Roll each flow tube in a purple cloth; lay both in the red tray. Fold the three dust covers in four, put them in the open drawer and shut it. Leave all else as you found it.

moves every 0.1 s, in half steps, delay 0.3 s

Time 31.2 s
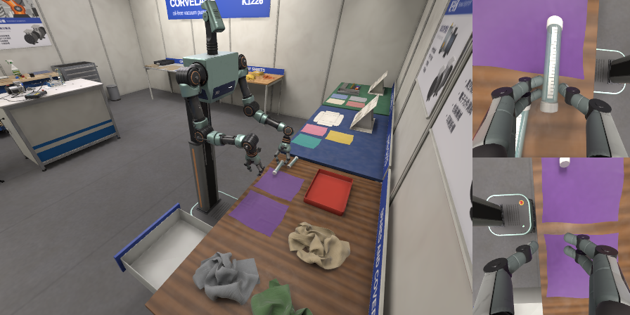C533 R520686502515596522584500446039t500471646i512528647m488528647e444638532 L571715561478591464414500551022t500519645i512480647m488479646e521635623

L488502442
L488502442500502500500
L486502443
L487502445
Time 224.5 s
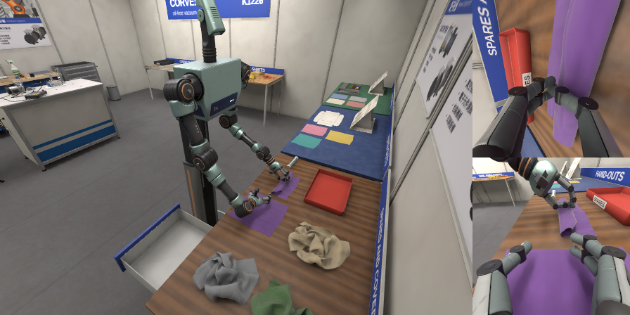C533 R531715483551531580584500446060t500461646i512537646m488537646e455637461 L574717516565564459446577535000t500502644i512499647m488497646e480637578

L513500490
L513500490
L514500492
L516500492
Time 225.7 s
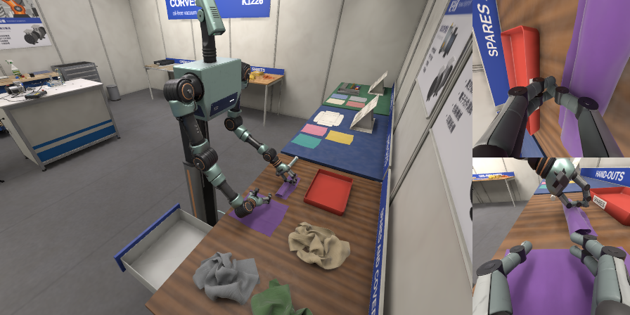C533 R531715483551531580584500446060t500461646i512537646m488537646e455637461 L584716510564565459446576535000t500502644i512499647m488497646e489639572

L513500490
L514500492
L516502492
L514502492
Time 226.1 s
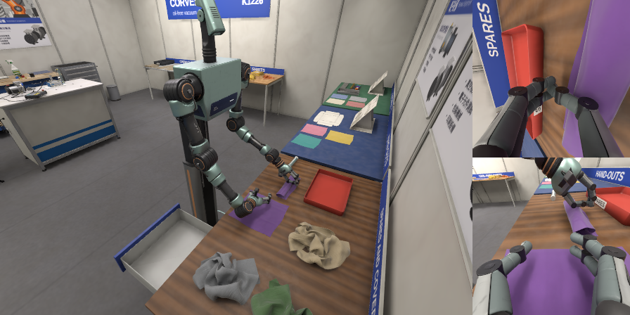C533 R531715483551531580584500446060t500461646i512537646m488537646e455637461 L587716508564565459446576535000t500502644i512499647m488497646e492639570

L514502492
L512502493
L507502497
L500502500
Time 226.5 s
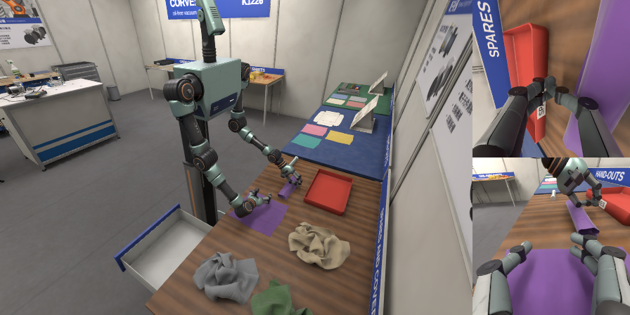C533 R531715483551531580584500446060t500461646i512537646m488537646e455637461 L590716505564565459446576535000t500502644i512499647m488497646e495639568

hold
hold
hold
hold
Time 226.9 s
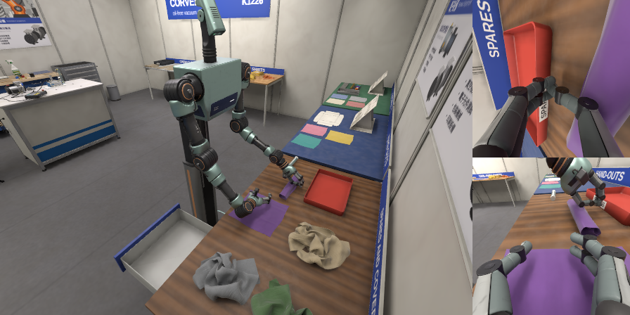C533 R531715483551531580584500446060t500461646i512537646m488537646e455637461 L592716504564565459446576535000t500502644i512499647m488497646e497639567

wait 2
L499498503
L499494503
L500490500
L500486500
L498486501
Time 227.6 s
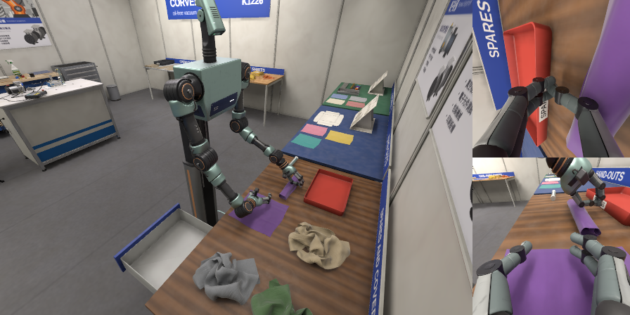C533 R531715483551531580584500446060t500461646i512537646m488537646e455637461 L592716504564565459445576535000t500502644i512499647m488497646e497640567

L496488501
L486492508
L472496517
L466498522t500501501i500499499m500501500
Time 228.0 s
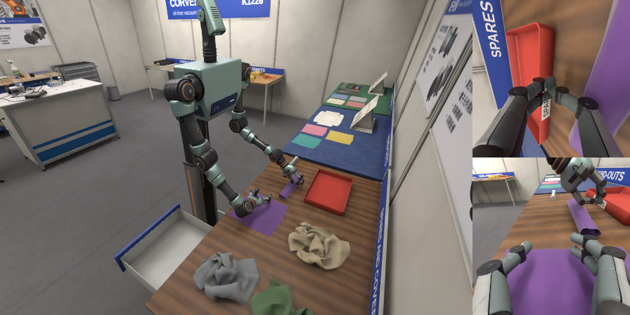C533 R531715483551531580584500446060t500461646i512537646m488537646e455637462 L593714504564564459446576535000t500502644i512499647m488498646e496639568

L466498522t500503501i500498499m500499500
L468498521i500498500
L469498521
L481498512t500500499i500501499m500501499
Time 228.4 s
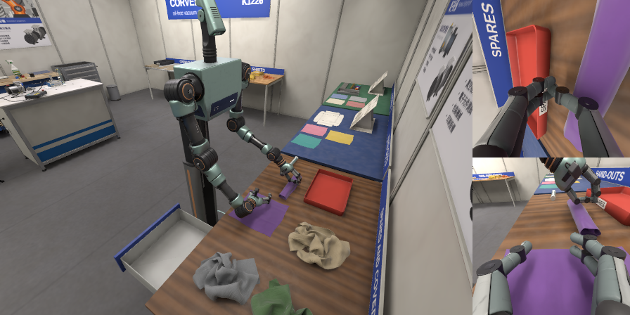C533 R531715483551531580584500446060t500461646i512537646m488537646e455637462 L588713507564564459446576535000t500503644i512498647m488497646e491639571

Lt500499500
hold
hold
L498506501m500502500
